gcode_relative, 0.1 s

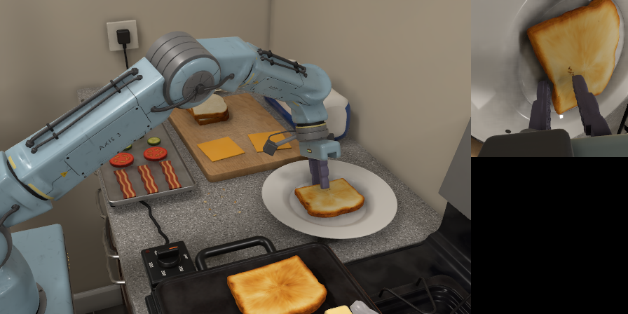R 702 77 22, 1 -41 -91, -1 -91 41, 25. Base. Camera 226 -695 626, 30 80 -52, 94 -35 1

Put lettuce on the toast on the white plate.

G91 G1 X-0.9 Y4.8 Z6.5 A0.0 B0.0 C0.0 S29.6
